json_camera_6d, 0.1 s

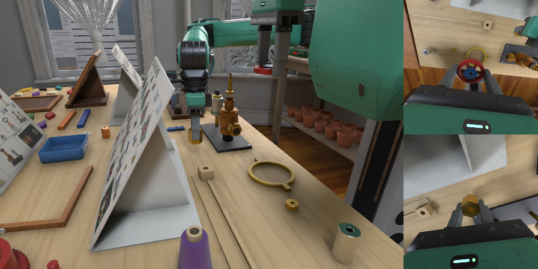R -18 -6 720, 1 92 40, -9 -40 91, 35. L 130 -129 484, 1 92 39, -20 -38 90, 59. Base. Camera 344, 0 -92 -40
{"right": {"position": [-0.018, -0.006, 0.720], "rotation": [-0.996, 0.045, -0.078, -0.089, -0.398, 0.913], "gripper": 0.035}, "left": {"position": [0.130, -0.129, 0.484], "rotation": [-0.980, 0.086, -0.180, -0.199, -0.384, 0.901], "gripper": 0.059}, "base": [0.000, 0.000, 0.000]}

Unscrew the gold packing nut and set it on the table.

{"right": {"position": [-0.018, 0.019, 0.731], "rotation": [-0.996, 0.039, -0.080, -0.089, -0.391, 0.916], "gripper": 0.000}, "left": {"position": [0.130, -0.129, 0.484], "rotation": [-0.980, 0.086, -0.179, -0.199, -0.384, 0.902], "gripper": 0.049}, "base": [0.000, 0.000, 0.000]}
